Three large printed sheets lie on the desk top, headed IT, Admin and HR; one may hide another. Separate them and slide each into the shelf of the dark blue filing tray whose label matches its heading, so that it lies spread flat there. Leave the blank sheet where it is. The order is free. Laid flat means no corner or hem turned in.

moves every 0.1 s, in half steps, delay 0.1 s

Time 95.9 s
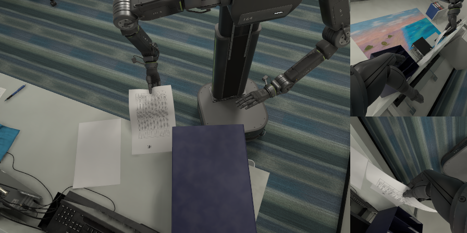C563 R445778428504506400500600506000t513536606i518546606m504542606r489538602l477540592e437681453 L555786407435569468562572531081t513511603i519393595m503389599r488393594l472404580e652733458

R559454557502492499500 L497514568499508504500
R581458534502490499500 L497514568499508504500
R599460516502488499500 L497514568499508504500
R610462504500486500500 L497514566499506502500
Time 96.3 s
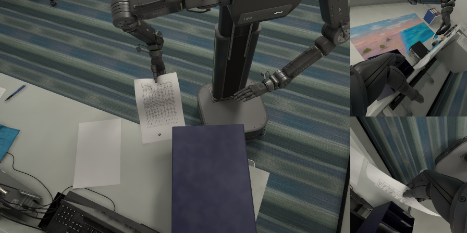C563 R456770437509508401499600508000t513536606i518546606m504542606r489538602l477540592e436678451 L554789419432567470561574527081t513511603i519393595m503389599r488393594l472404580e653734463

R615462499500486500500 L498514563499506502500
R616464496500486500500 L499512552499506502500
R616464496500486500500 L499508540
R612466491500486500500 L499506523
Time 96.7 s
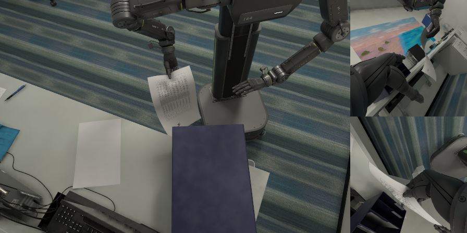C563 R472765437514509401499600508000t513536606i518546606m504542606r489538602l477540592e436678451 L554790427431566472561575525081t513511603i519393595m503389599r488393594l472404580e652734467

R609468482502486499500
R604472471502488499500
R599476460504488501500
R589478455502488501500
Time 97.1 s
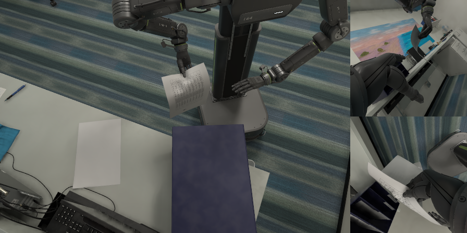C563 R491760433521510403498599510000t513536606i518546606m504542606r489538602l477540592e437681453 L553791429430566472561575525081t513511603i519393595m503389599r488393594l472404580e652734468

R578482454502488501500
R562486463
R544490474502494499500
R527494486502496499500
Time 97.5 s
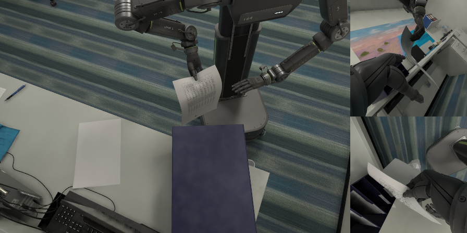C563 R501758427526511404497599511000t513536606i518546606m504542606r489538602l477540592e437683454 L553791429430566472561575525081t513511603i519393595m503389599r488393594l472404580e652734468

hold
R506498498
hold
hold
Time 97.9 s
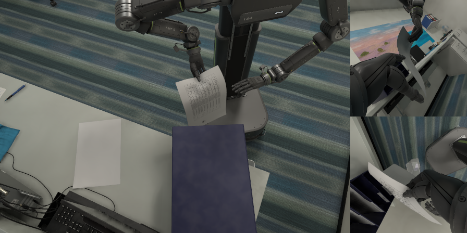C563 R503757426527512404497599512000t513536606i518546606m504542606r489538602l477540592e438685455 L553791429430566472561575525081t513511603i519393595m503389599r488393594l472404580e652734468

hold
hold
hold
hold
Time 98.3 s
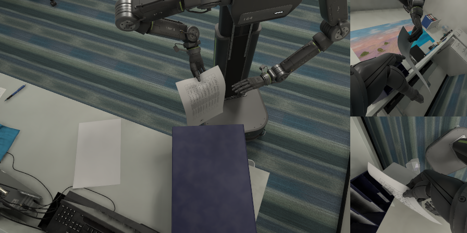C563 R503757426527512404497599512000t513536606i518546606m504542606r489538602l477540592e438685454 L553791429430566472561575525081t513511603i519393595m503389599r488393594l472404580e652734468

hold
hold
hold
hold
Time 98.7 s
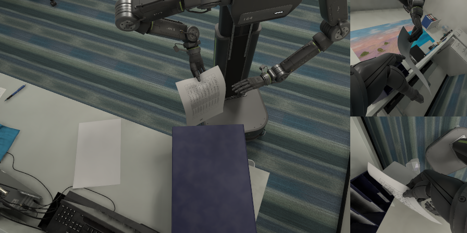C563 R503757426527512404497599512000t513536606i518546606m504542606r489538602l477540592e438685454 L553791429430566472561575525081t513511603i519393595m503389599r488393594l472404580e652734468

hold
hold
hold
hold
hold
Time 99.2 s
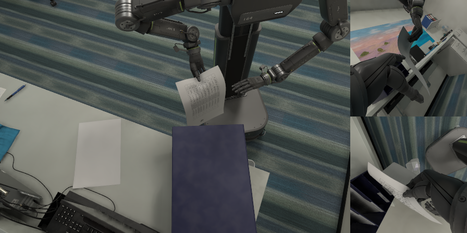C563 R503757426527512404497599512000t513536606i518546606m504542606r489538602l477540592e438685454 L553791429430566472561575525081t513511603i519393595m503389599r488393594l472404580e652734468

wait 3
L501498504
L494498514
L486498529
L473498550
L461498566
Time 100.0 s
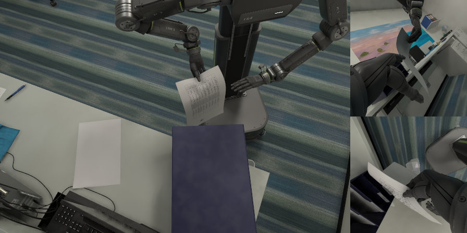C563 R503757426527512404497599512000t513536606i518546606m504542606r489538602l477540592e438685454 L552791431430566472561575525081t513511603i519393595m503389599r488393594l472404580e652735469

L441498562
L421496545e446522522
L395496513
L376498485
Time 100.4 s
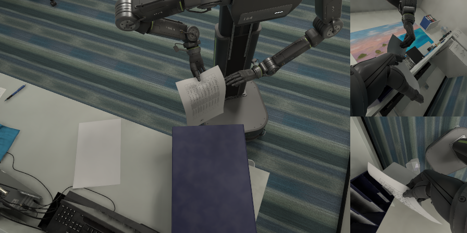C563 R503757426527512404497599512000t513536606i518546606m504542606r489538602l477540592e438685454 L541790440430566472561575525081t513511603i519393595m503389599r488393594l472404580e644738475

L366500463
L364500449
L367498440
L375496433
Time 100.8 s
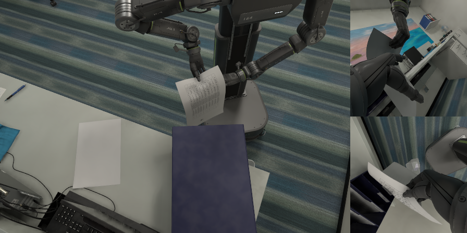C563 R503757426527512404497599512000t513536606i518546606m504542606r489538602l477540592e438685455 L519791433430566472561575525081t513511603i519393595m503389599r488393594l472404580e625743469

L400494430
L430492427
R501500504 L465488425
R500500508 L492486423
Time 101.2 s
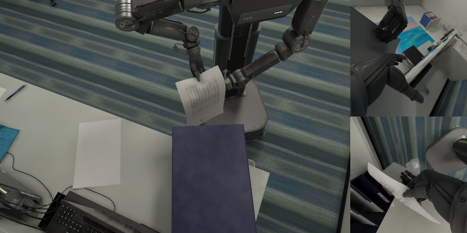C563 R503757426527512404497599512000t513536606i518546606m504542606r489538602l477540592e438685455 L506790424430566473561575525081t513511603i519393595m503389599r488393594l472404580e613742462

R498502515498500499500 L508486422
R497502524496502499500 L512484423
R495504531494502500500 L515484425
R493504538493502498500 L514482427
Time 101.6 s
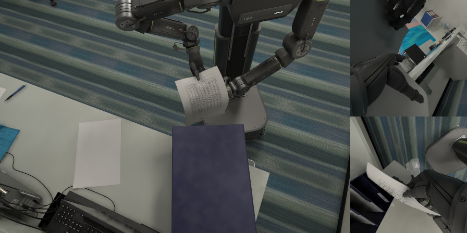C563 R503758429526510404497599510000t513536606i518546606m504542606r489538602l477540592e438685456 L507788410430566473561575525081t513511603i519393595m503389599r488393594l472404580e611740451

R491504540493502498500 L513480433
R490504543493502498500 L514478442
R490506543491502498500 L513474452
R490506543491502498500 L513472459
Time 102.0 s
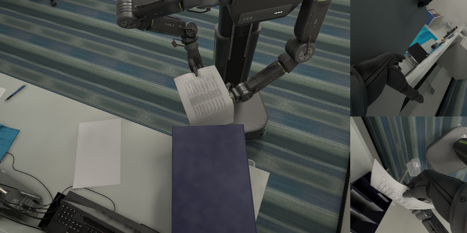C563 R501759435525506403499600506000t513536606i518546606m504542606r489538602l477540592e438686460 L508785400430566473561575525081t513511603i519393595m503389599r488393594l472404580e612738444

R490506545493502498500 L511470466
R492504542493502498500 L511470467
R491504540493502498500 L510470470
R492504536494502500500 L510468470
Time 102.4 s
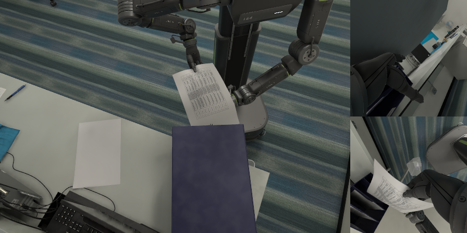C563 R499759441525502403500600502000t513536606i518546606m504542606r489538602l477540592e439688464 L510780394430566472562575525081t513511603i519393595m503389599r488393594l472404580e615736440

R495504526 L510468472
R498502520 L510470472
L510474476
R500500506 L506478479
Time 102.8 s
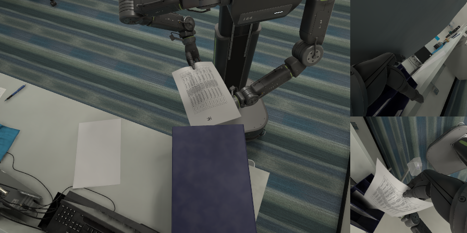C563 R498760445524500403500600500000t513536606i518546606m504542606r489538602l477540592e440688466 L511776390430566472561575525081t513511603i519393595m503389599r488393594l472404580e617734436

L505486488
hold
hold
hold
hold
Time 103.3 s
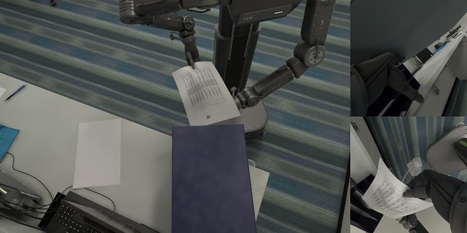C563 R498760445524500403500600500000t513536606i518546606m504542606r489538602l477540592e440688466 L512774388430566472561575525081t513511603i519393595m503389599r488393594l472404580e618734435

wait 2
R502506501e500508500 L501506502e499506496
R502522501e500524500 L501520502e499522496
R502540501e500542500 L502540501e499540498
R500558500e501556502 L502558501e496552499
R500566500e503562503 L502568501e494556500
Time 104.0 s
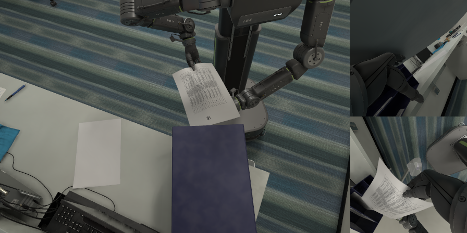C563 R498764445524500403500600500000t513536606i518546606m504542606r489538602l477540592e440691466 L512778388430566472561575525081t513511603i519393595m503389599r488393594l472404580e618736435

R501564502e503562503 L501564502e494556500
R501558502e501558502 L501556502e498556499
R502544501e496550495 L502542501e504556499
Re496534495 L502526499e506540500
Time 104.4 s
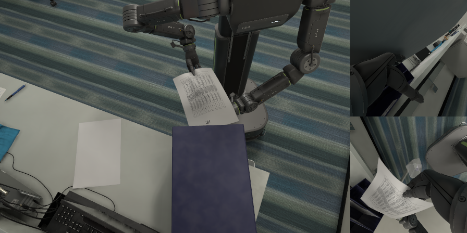C563 R498774445524500403500600500000t513536606i518546606m504542606r489538602l477540592e440701467 L512788388430566472561575525081t513511603i519393595m503389599r488393594l472404580e617745435

hold
hold
hold
hold
R501500502
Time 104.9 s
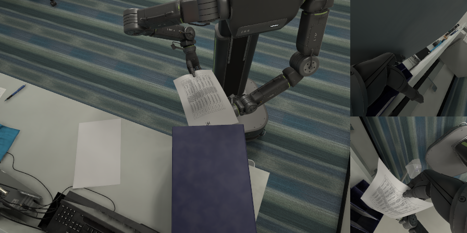C563 R498776445524500403500600500000t513536606i518546606m504542606r489538602l477540592e440705466 L512790388430566472561575525081t513511603i519393595m503389599r488393594l472404580e618750435

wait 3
Le502494487
Le504488480
R499500496 L498500499
R489500484498502501500 L487502485500502500500
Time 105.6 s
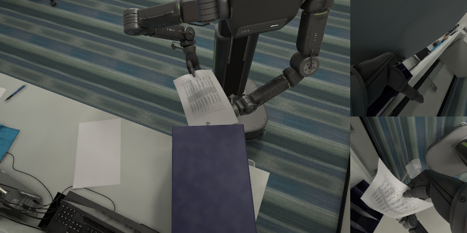C563 R498776445524500403500600500000t513536606i518546606m504542606r489538602l477540592e440705466 L512790388430566472561575525081t513511603i519393595m503389599r488393594l472404580e618749433

R481502470498504499500 L475504472
R472502462 L468506462500504500500
R470502457500504500500 L462508457500504500500
R474502456500506500500 L461508455500504500500
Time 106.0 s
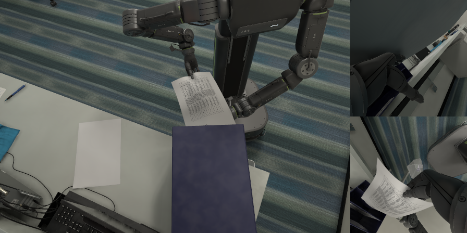C563 R495777441523499403500600499000t513536606i518546606m504542606r489538602l477540592e439704463 L508791385430566473561575524081t513511603i519393595m503389599r488393594l472404580e613746429

R484500455500508500500 L466506458498504499500
R497500457500510500500 L479502465490506495500
R511498459500510500500 L491498471484508490500
R521498458500512500500 L500498479480508489500
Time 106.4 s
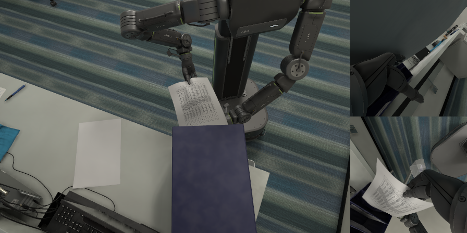C563 R492777434519500402500600500000t513536606i518546606m504542606r489538602l477540592e438702459 L503792378429566474562575522081t513511603i519393595m503389599r488393594l472404580e602741424

R527498458500512500500 L502498480478508488500
R530498460500514500500 L503500482477508486500
R526498463500512500500 L504498484478508488500
R520498475 L503498489
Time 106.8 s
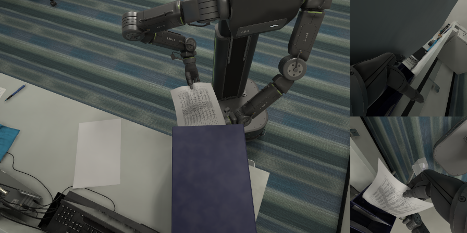C563 R495777427513500401500600500000t513536606i518546606m504542606r489538602l477540592e439705460 L503792374432567470568573510081t513511603i519393595m503389599r488393594l472404580e599738422

hold
hold
hold
hold
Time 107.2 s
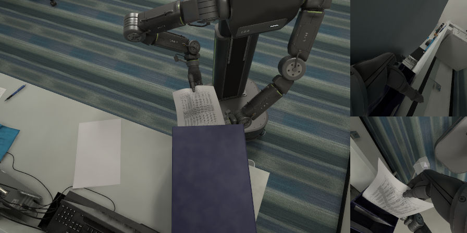C563 R497777424509500400500600500000t513536606i518546606m504542606r489538602l477540592e440707461 L503792372434568467570571504081t513511603i519393595m503389599r488393594l472404580e598737421

hold
R505498490500502500500 L514508512
R508498477 L527518521
R511496467500504500500 L538528528
R512496463 L543530533
R512496463500504500500 L551528537502498499500e558532526
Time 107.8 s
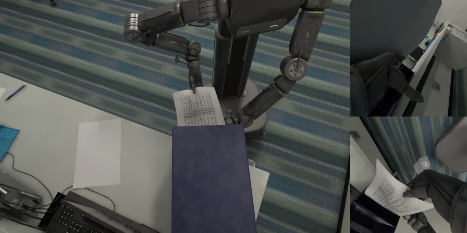C563 R498777421508500400500600500000t513536606i518546606m504542606r489538602l477540592e440708460 L506795374434568467571571504081t513511603i519393595m503389599r488393594l472404580e602739421

R512496463 L564524539504496501500e576536531
R512496463498504501500 L585520547507492502500e603540542
R513496461498504501500 L604512554510488505500e622538553
R515498454500504500500 L618508560514484506500e634532564
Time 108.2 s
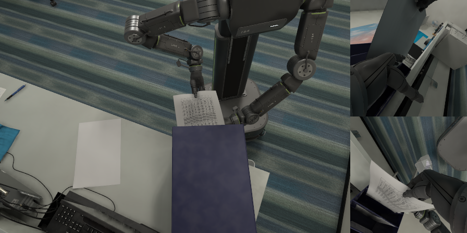C563 R500776414506500400500600500000t513536606i518546606m504542606r489538602l477540592e441710459 L517799381435568467570571508081t513511603i519393595m503389599r488393594l472404580e618746428

R517500447500504500500 L626506564515482508500
R519502440500504500500 L629504568517482507500
R520504434500506500500 L629504568517482507500
R519504432500506500500 L631504567517482507500
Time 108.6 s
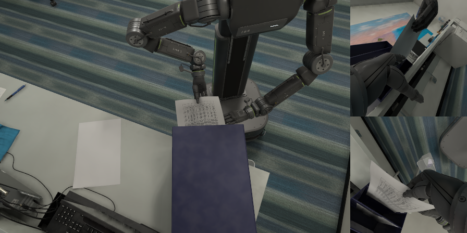C563 R502776407504499400500600499000t513536606i518546606m504542606r489538602l477540592e442713459 L534800390435569466567572518081t513511603i519393595m503389599r488393594l472404580e634749437

R520504429500506500500 L623504563515484508500
R520506427 L592502548512488507500
R518506428500504500500 L552502528507494504500
R514508423500504500500
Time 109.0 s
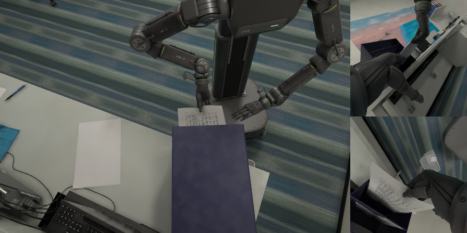C563 R505777394500499400500600499000t513536606i518546606m504542606r489538602l477540592e446721456 L554801400436569467562572531081t513511603i519393595m503389599r488393594l472404580e652748452

R511508419
R510510416500504500500
R510510416
R510510416
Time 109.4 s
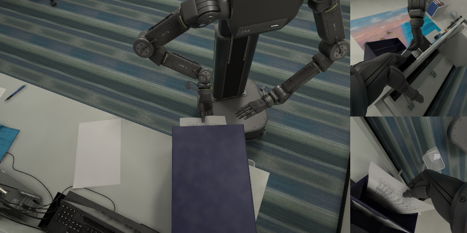C563 R507779381498499400500600499000t513536606i518546606m504542606r489538602l477540592e450727452 L555801401436569467561572532081t513511603i519393595m503389599r488393594l472404580e652748452

R510508416502502499500
R510508416
R509508420500502500500
R508506443500502500500
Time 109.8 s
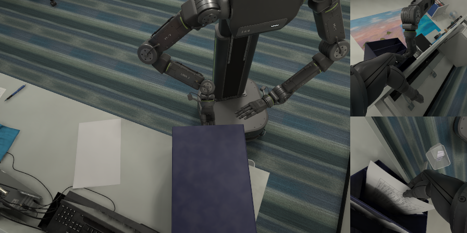C563 R508781369497499400500600499000t513536606i518546606m504542606r489538602l477540592e453731448 L555801401436569467561572532081t513511603i519393595m503389599r488393594l472404580e652748452

R505502469
hold
hold
hold
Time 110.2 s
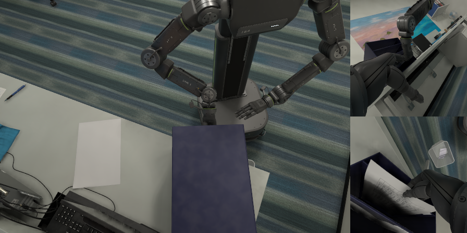C563 R509781362496499400500600499000t513536606i518546606m504542606r489538602l477540592e456734444 L555801401436569467561572532081t513511603i519393595m503389599r488393594l472404580e652748452

Rr500501500
Rt500504499i499498499m500500499r500505500l499504501
Rt500494499i499505499m499508499r500511500l499510501
Rt500488499i500510499m500510499r499516500l499515501
